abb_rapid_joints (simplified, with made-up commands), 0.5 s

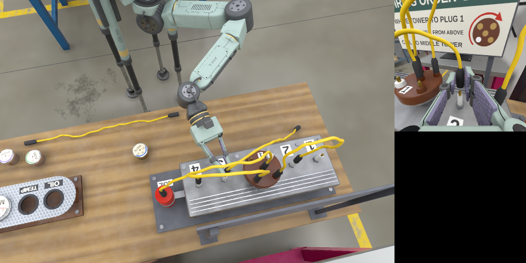R joints -42 106 86 111 153 61 -87, 905 -154 243, 98 -14 -17, -14 -99 0, 17. Torso joints 567. Base. Camera 1036 -333 1022, -32 21 -92, 57 82 -1
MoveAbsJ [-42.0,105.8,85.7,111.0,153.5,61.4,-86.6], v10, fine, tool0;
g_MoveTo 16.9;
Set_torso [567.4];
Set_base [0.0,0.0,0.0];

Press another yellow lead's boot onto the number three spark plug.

MoveAbsJ [-41.9,104.8,87.3,111.6,155.5,61.6,-88.0], v30, fine, tool0;
g_MoveTo 0.0;
Set_torso [568.5];
